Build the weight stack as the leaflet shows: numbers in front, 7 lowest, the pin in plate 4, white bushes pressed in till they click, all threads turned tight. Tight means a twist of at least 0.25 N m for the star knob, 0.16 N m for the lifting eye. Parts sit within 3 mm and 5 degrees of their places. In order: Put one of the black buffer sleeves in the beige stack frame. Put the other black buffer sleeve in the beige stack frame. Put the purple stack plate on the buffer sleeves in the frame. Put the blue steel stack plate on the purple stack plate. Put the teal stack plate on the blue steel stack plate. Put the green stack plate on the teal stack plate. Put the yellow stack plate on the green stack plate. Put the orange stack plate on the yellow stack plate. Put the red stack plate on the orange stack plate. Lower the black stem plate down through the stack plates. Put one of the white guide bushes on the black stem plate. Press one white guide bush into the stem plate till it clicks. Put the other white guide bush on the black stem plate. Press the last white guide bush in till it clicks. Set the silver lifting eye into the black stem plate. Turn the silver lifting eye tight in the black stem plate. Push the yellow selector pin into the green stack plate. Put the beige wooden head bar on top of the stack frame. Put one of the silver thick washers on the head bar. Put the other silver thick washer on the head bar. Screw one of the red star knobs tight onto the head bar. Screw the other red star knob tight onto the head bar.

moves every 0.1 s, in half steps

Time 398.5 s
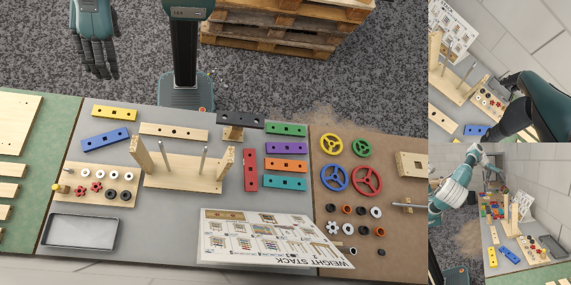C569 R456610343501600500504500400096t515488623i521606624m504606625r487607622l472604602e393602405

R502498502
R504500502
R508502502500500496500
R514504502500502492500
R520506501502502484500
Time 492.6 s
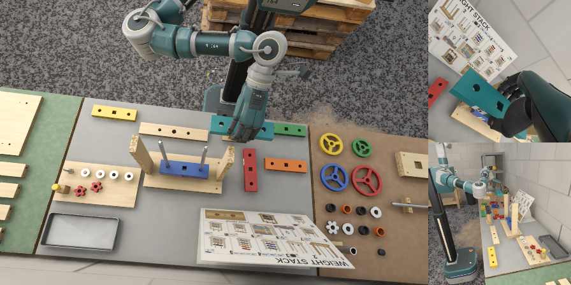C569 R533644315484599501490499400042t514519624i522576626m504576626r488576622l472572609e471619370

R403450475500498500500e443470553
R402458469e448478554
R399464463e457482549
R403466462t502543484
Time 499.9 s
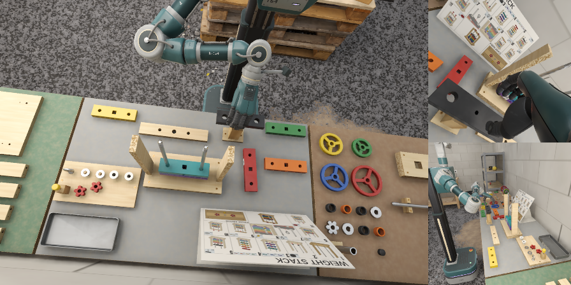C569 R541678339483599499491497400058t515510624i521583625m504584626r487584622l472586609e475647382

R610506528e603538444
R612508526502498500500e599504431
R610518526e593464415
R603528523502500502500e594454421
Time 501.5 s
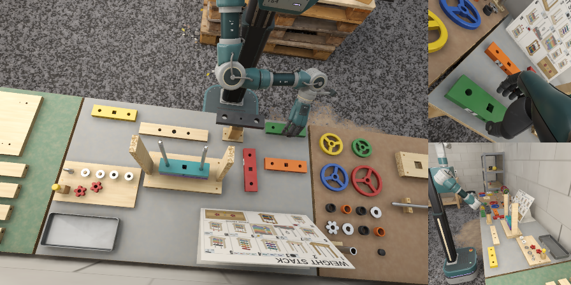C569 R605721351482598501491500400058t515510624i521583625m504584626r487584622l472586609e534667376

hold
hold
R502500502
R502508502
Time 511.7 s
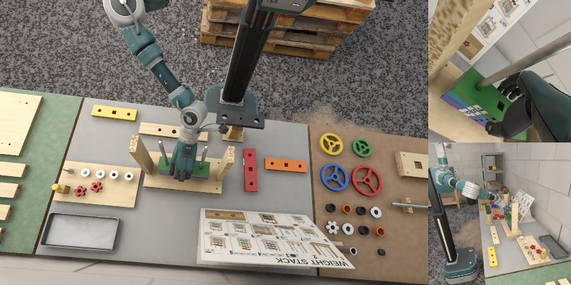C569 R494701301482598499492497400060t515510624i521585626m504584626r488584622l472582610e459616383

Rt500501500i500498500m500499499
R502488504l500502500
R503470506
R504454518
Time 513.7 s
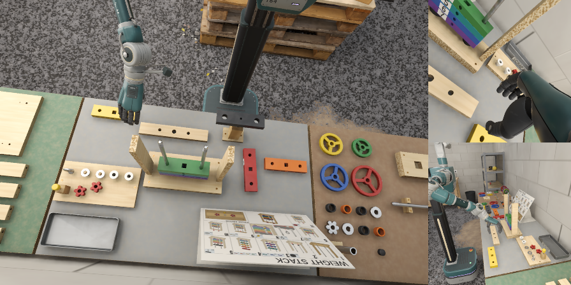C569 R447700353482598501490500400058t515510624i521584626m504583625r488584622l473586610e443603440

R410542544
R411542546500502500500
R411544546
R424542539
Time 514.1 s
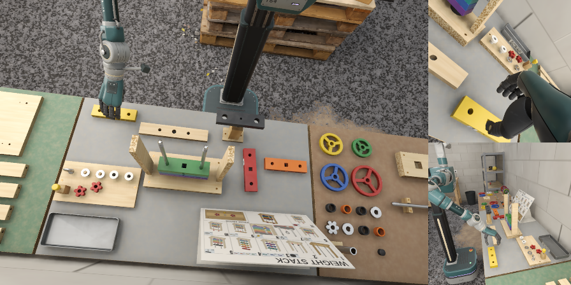C569 R429708362482598502489500401058t515510624i521584626m504583625r488584622l473586610e444602443

R449540526
R468538516
R477532511
R487524507
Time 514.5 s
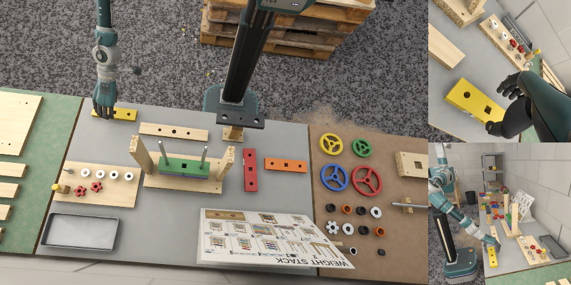C569 R420717366483598502489500401058t515510624i521584626m504583625r488584622l473586610e443605439

R495518507500502502500e499504474
R500518504e498498466
R504510500500500500500e499496470
R506508499e498502484
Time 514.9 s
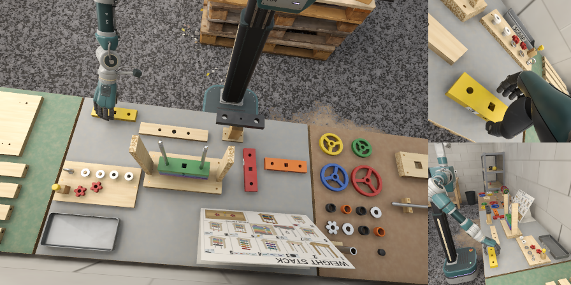C569 R419721366482598503489501401058t515510624i521584626m504583625r488584622l473586610e443606434

hold
hold
hold
hold
R504508500
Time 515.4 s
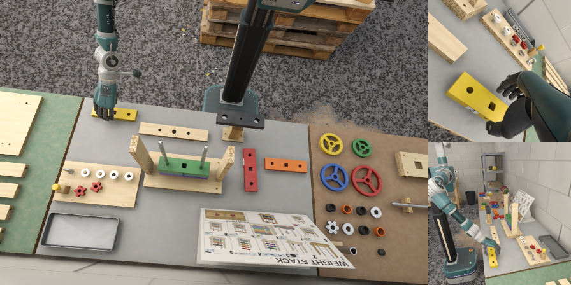C569 R419721366482598502489500401058t515510624i521584626m504583625r488584622l473586610e443606433

R504522500498500500500
R504528500
R506524499
R506512499
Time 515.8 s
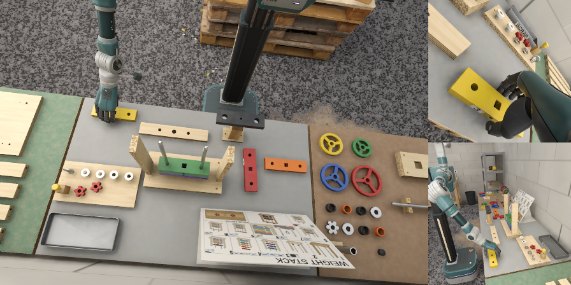C569 R419727366482598501489500401058t515510624i521584626m504583625r488584622l473586610e443609429

R506502501500500500500
hold
Rt500503500i500497500m500497500r500497499l500499500
Rt500509500i500492500m500492500r500492499l500493500
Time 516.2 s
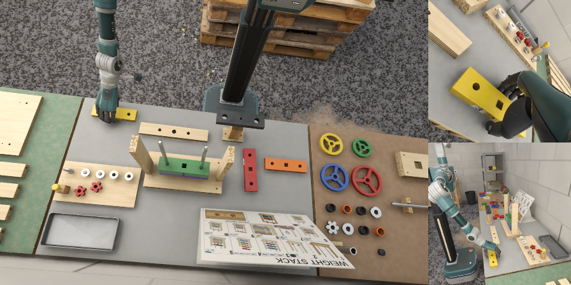C569 R419727366483598501489499401057t515511624i521584626m504583625r488583622l473586610e443610429

Rt500512500i500489500m500488500r500488500l500490500
Rt500511500i500488500m500488500r500489500l500490499
Rt500506499i500497499m500499499r500499500l500496499
Rt502525494i500491498m500496498r500496499
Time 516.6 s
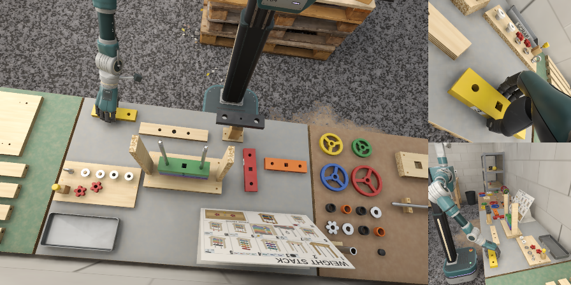C569 R419727365483598501489499401045t515515625i521576626m504576626r487576622l473574609e443610428

Rt504541486i500483495m500492496r500494499
Rt504543484i500478495m500488497r500493499
Rt503543483i499475494m500484496r501492498l500499500
Rl500497500
Rm501484496
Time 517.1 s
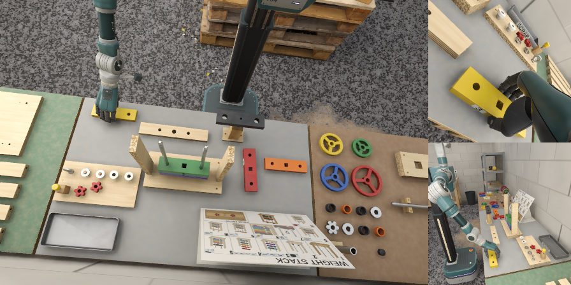C569 R419727366483598501490499401042t516520624i520577625m503578625r488578622l473573609e443610429

Ri500475494r500493499
hold
R504494502
R504480502
R504462500
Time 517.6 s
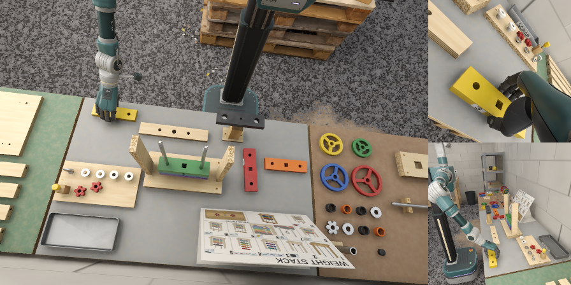C569 R419727367483599502489500401042t517520624i521577625m504577626r487577622l473572609e443609429

R507452489498500500500
R516452480
R525450475
R531456472e501492506
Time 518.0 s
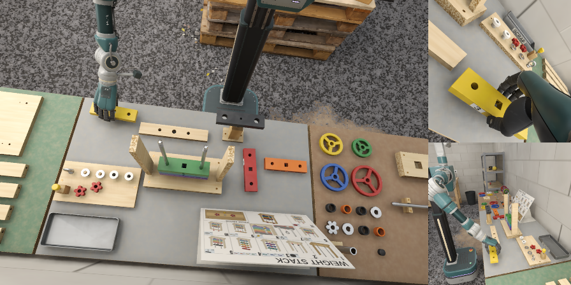C569 R421719363483599501489499401042t517520624i521577625m504577626r487577622l473572609e443605432

R533464472498500502500
R538472478500498500500t500542483r501492498
R535462472
R540460476
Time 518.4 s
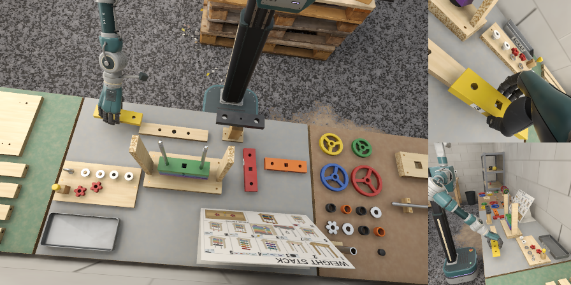C569 R428715358483599501490499401042t517520624i521577625m504577626r488577621l473572609e443604434

R542446475
R550436476
R558426476
R565416471
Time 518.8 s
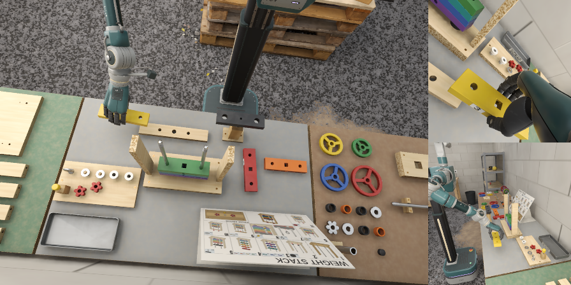C569 R438702352483599501489499401042t517520624i521577625m504577626r488577621l473572609e443603439

R567410466500498500500
R567408466
R567408466
R567410466498498500500t499542483r501493499
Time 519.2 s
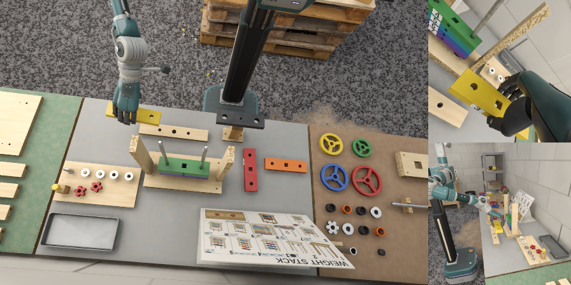C569 R449687345483599502490500400042t517520624i521577625m504577626r488577621l473572609e443602441

R567410466
R567410466500498500500
R567410466
R567410468
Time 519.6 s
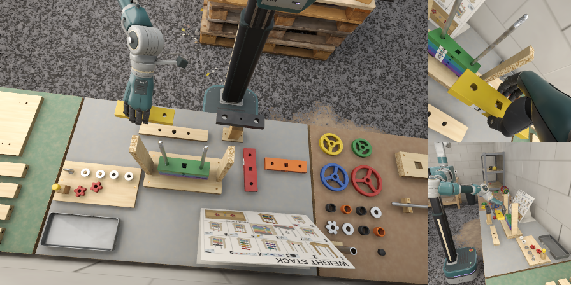C569 R465667337483599501491500400042t516520624i521577625m504577626r488577622l473572609e443602436

R567408468
R565408467
R565410465
R566412463500498500500
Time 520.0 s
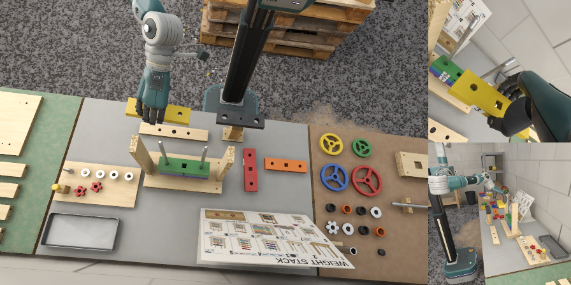C569 R478650329484599501491500400042t516520624i521577625m504577626r488577622l473572609e443599424

R563418451
R557426437
R550436422e526468407
R545448415e530470410
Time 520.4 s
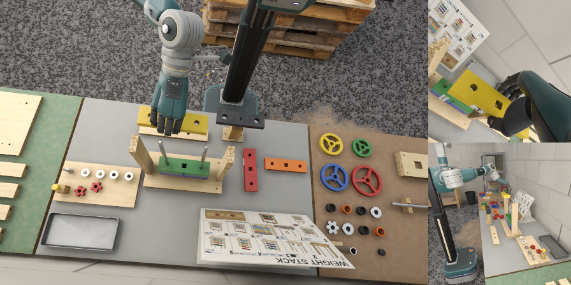C569 R489637314484599501492500400042t516520624i521577625m504577626r488577622l473572609e447594406

R537460419e533480418
R531474432e529484436
R520496460e518492464
R510510483
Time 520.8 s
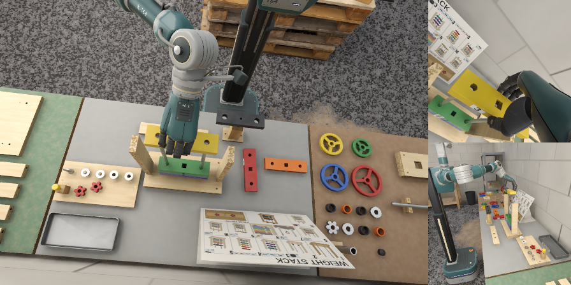C569 R494636301484599502492500400042t516520624i521577625m504577626r488577622l473572609e453590392

R502508498
R502496502
hold
hold
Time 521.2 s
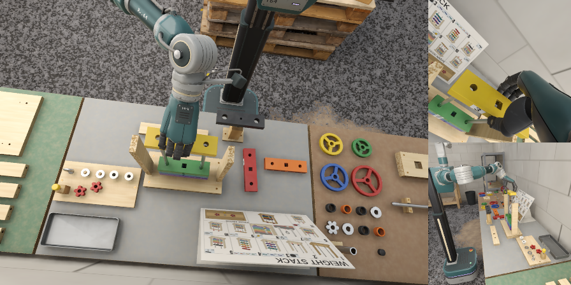C569 R494637301484599501492500400042t516520624i521577625m504577626r488577622l473572609e453591391

hold
hold
R502492504497500494500
R502492504493500491500
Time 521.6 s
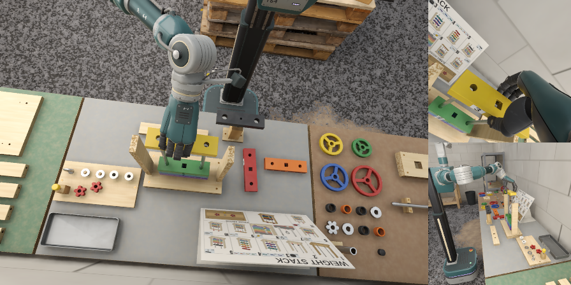C569 R494637301486599500492499400042t516520624i521577625m504577626r488577622l473572609e453591392

R500492504493502489500t499542484m501484495r500493499
R500494504493502489500
R502502504495500492500
R504510504
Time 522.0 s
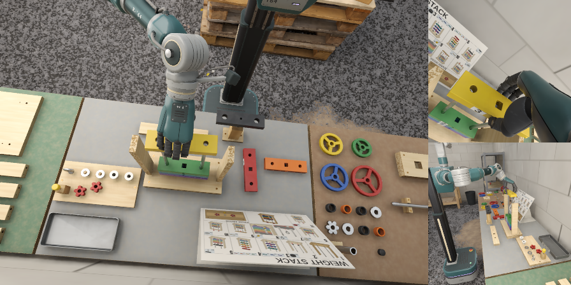C569 R494639301493600496491495400042t514519624i521576625m505577626r488578622l473572609e451593395

R504514504
R504518504
R502534504500500502500
R502544504500500504500
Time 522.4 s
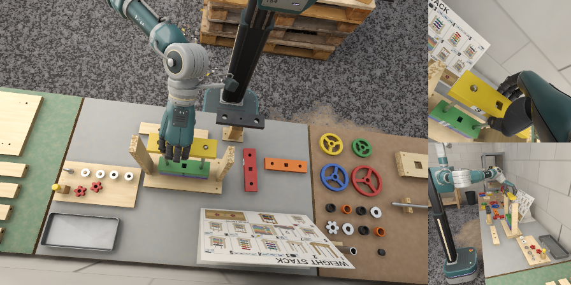C569 R494646301492600496491495401042t514519624i521577625m505577626r488578622l473572609e451595395

R504556504501500506500t502542483e501516494
R504568504501498508500e505520487
R504576504e505526487
R502580504e505528491
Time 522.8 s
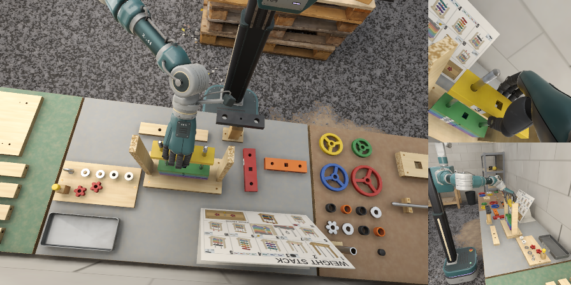C569 R494663301488599496491495400042t515519624i521577625m505577626r488578622l473572609e452600393

R502582504498500502500e507532489
R502582504e509534487
R502584504e510532485
R502580504e512530483
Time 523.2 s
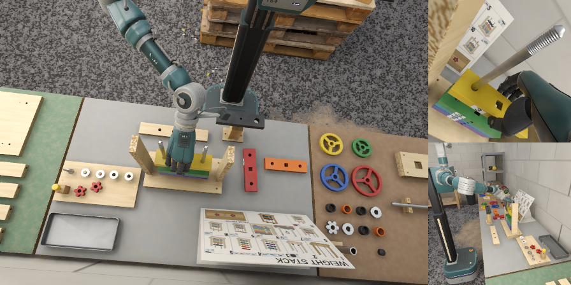C569 R494680301487599496491495401042t515519624i521577625m505577626r488578622l473572609e453607390

R502564504
R502546504
R502528502
R502516502
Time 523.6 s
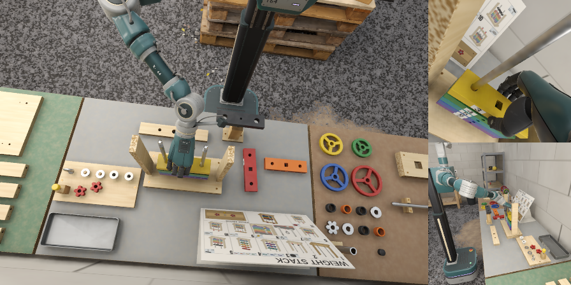C569 R494693301487599496491495401042t515519624i521577625m505577626r488578622l473572609e455612388

R502508504
R502506504500500500500
hold
R502496502
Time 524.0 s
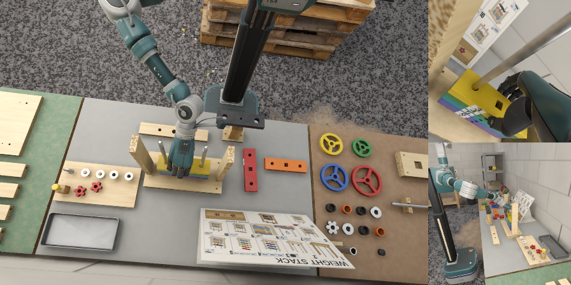C569 R494695301487599496491495401042t515520624i521577625m505577626r488578622l473572609e456614388

hold
hold
R502500504t501533490i500482496m500487496r500494499
Rt500512498i500494499m500496499r500498500
Rt500499500i500501500m500501500r500501500l500501500
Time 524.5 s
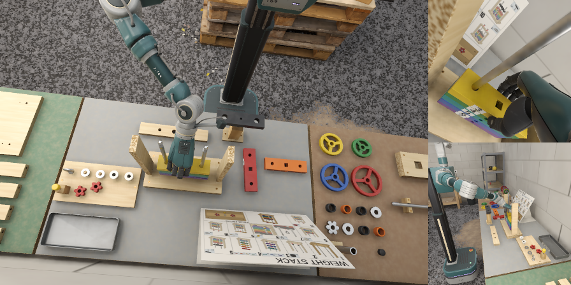C569 R494695301487599496491495401044t515519624i521578625m505578626r488578622l473572609e456614388

Rt500499500i500501500m500501500r500501500l500502500
Rt500498500i500501500m500502500r500502500l500503500
Rt500498500i500502500m500502500r500502500l500503500
R502500502t500494500i500505500m500505500r500505500l500507500
Rt500492500i500508500m500506500r500507500l501508500
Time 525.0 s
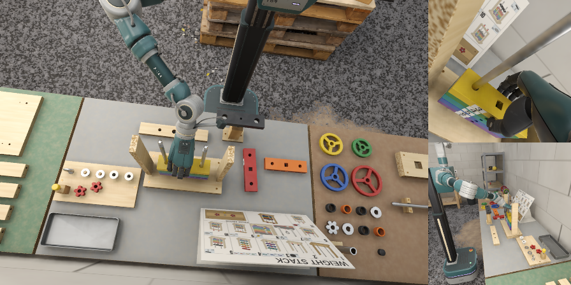C569 R494696301487599496491495401051t515515624i521581626m505581626r488582622l472577609e456614387

Rt500495500i500505500m500503500r500504500
Ri499500500m499499499r500500499l500504500
R502496502i500497500r500497500l499503500
R502480504t500501500i500497500r500498500
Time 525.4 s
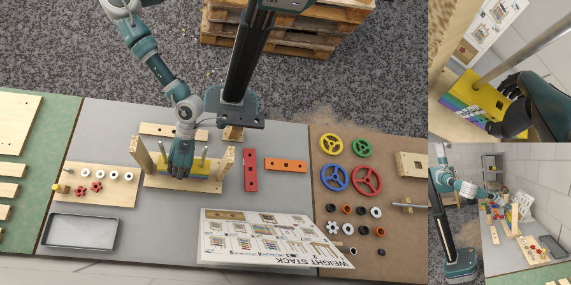C569 R494696301487599496491495401059t515510624i521585626m504583625r488584621l473584609e456614387

R503462506
R506450521
R515446541
R523438560e480472534
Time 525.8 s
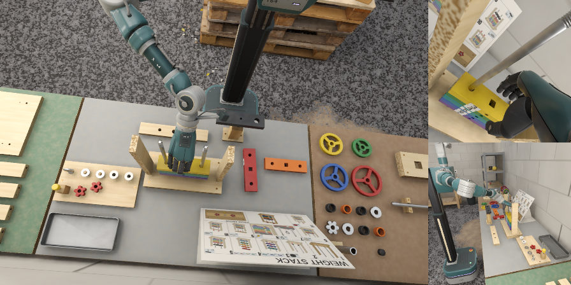C569 R495686305487599496491495401057t515511624i521583626m504583625r488583622l472585609e453611391

R530436575e478472541
R539440582e482480538
R548450585e485486532
R558462586e494492517
